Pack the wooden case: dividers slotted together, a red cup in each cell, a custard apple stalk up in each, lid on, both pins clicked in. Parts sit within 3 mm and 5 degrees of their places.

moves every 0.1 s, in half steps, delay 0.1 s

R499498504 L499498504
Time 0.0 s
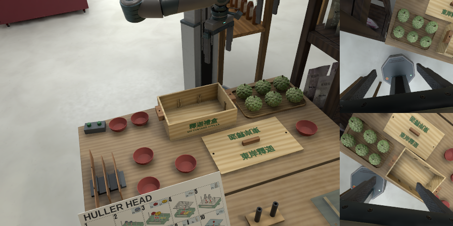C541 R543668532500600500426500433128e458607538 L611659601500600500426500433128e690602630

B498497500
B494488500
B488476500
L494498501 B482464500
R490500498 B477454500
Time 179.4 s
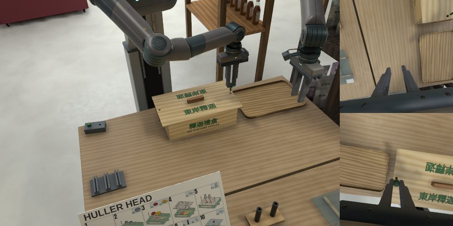C541 R558705526500600500404500474018e479633495 L615689476500600500474500597034e621588555

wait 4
R496498499
hold
hold
hold
R498506500
R500514500500498500500
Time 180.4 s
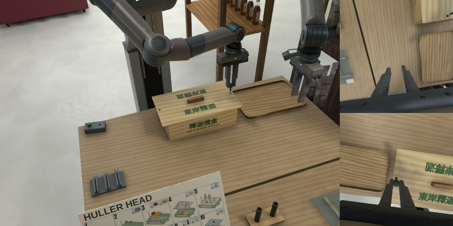C541 R557705526500600500404500474018e478634494 L615689476500600500474500597034e621588555

R500522500
R500524502
R498526502500500500500
R498526502
R498526502
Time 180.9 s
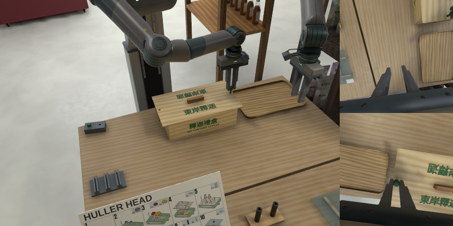C541 R558710526500600500404500473018e479635496 L615689476500600500474500597034e621588555

R498528502
R498528502
R498528502
R498524502
hold
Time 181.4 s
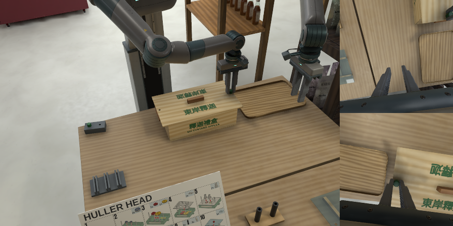C541 R558715526500600500404500473018e478637497 L615689476500600500474500597034e621588555

hold
hold
R498504502
R498496502
R498494502
hold
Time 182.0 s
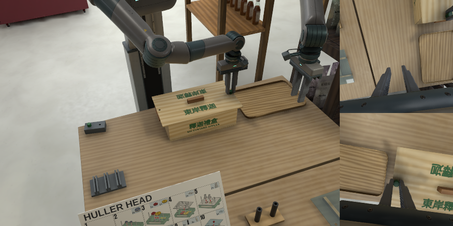C541 R558715526500600500404500473018e478637497 L615689476500600500474500597034e620588555

hold
R498494502500500500512
hold
hold
hold
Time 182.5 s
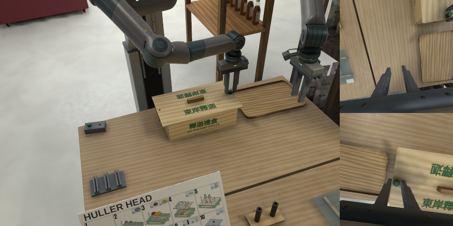C541 R558714526499600500404499473030e479636497 L615689476500600500474500597034e621588555

hold
R498490502
R498480502
R498474502e500496498
R498474500
R498480500
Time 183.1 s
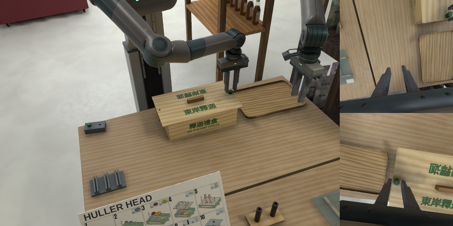C541 R558712526499600500404500473030e479636496 L615689476500600500474500597034e621588555

hold
hold
R498498502500500498470
hold
hold
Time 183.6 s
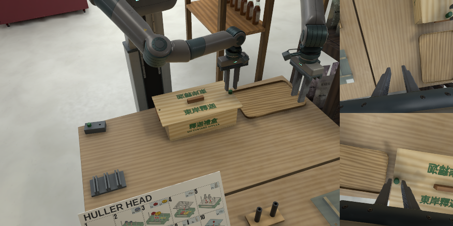C541 R558710526500600500404500473016e478635496 L615689476500600500474500597034e621588555

hold
R498500502
R498506502
R498512502
R498520502
R498522502
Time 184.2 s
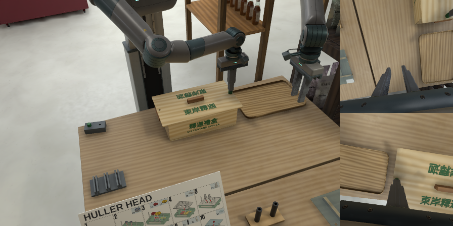C541 R558711526500600500404500473000e478636496 L615689476500600500474500597034e621588555

R498524502
R498530502
R498532502
hold
hold
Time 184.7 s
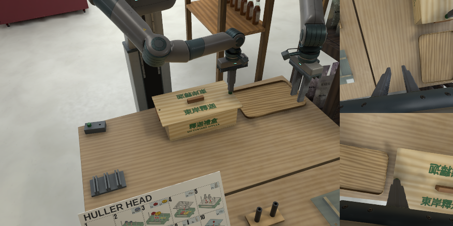C541 R558712526500600500404500473000e479636497 L614688477500600500474500597034e620588555

hold
hold
R496514501
R494496501
R476468498
R452444495500500500500
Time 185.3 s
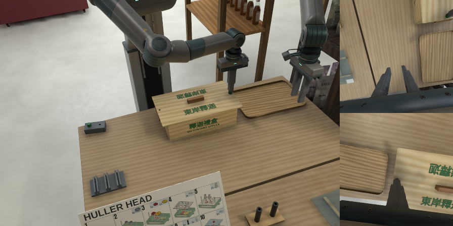C541 R558712526500600500404500473000e479636497 L615689476500600500474500597034e620588555

R414442490e440498442
R384464489500500500536e416512440
R364488485e396522438
R361498482e389520441
R359500482e388518447
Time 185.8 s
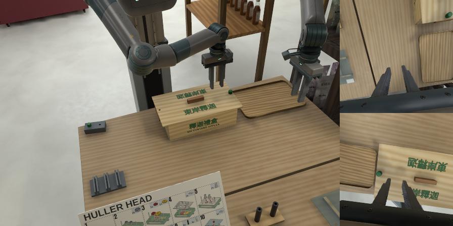C541 R538704523501600500404501473036e465636485 L615688476500600500474500597034e621587555

R359500484
R359500484
R359500484
R359500484
R357502483
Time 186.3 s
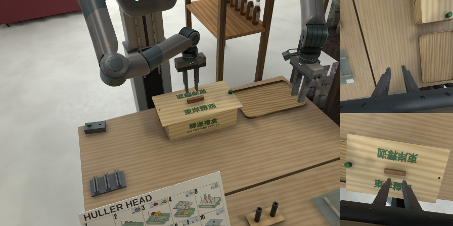C541 R508704519501600500404501473036e440639474 L615689476500600500474500597034e621588555

R359508484e366500477
R359512482
R361514484
R361516482
R363518485
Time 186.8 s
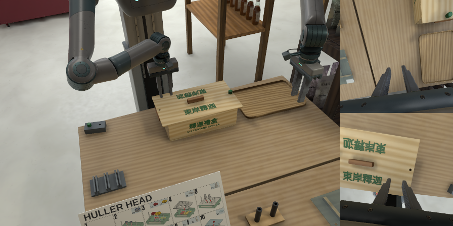C541 R478706516500600500404500473036e411639469 L615689476500600500474500597034e621588555

R361522482
R363524483
R363526483
R363530485
R363534485
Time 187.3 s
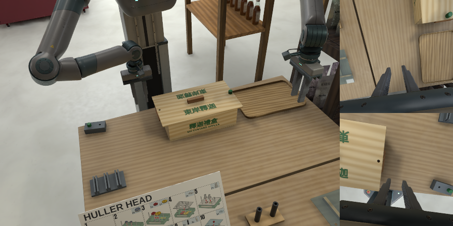C541 R449711512500600500404500473036e378633472 L615689476500600500474500597034e621588555

R365536483
R367536483
R367536483
R367536483
R365536483
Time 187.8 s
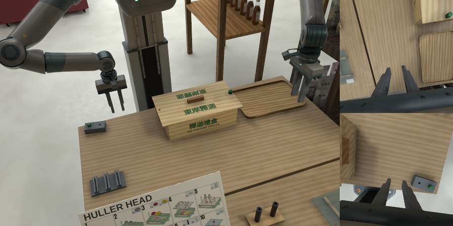C541 R421719508500600500404500473036e348621484 L615689476500600500474500597034e621588555

R365536483498500500500
R368534486e422430559
R377532485
R401526488
R428518491
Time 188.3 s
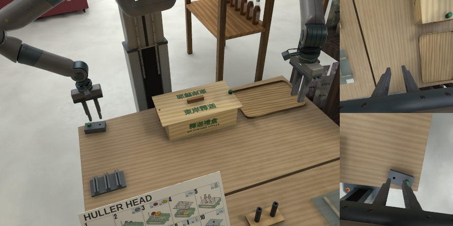C541 R393726504500600500404500473036e328607498 L615689476500600500474500597034e621588555

R460510497
hold
hold
hold
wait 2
R502498502
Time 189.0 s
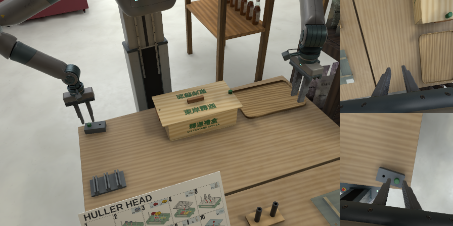C541 R386728503500600500404500473036e324602502 L615689476500600500474500597034e620588555

R504498503
hold
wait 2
R497512504
R493524503
R493534503
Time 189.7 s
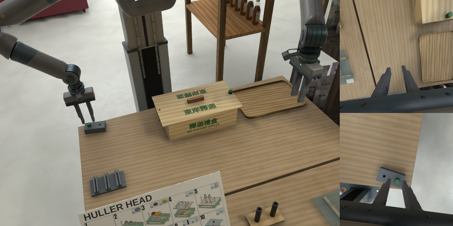C541 R386729504500600500404500473036e324603501 L615689476500600500474500597034e620588555

R496534501
R500524502
R500512502
hold
hold
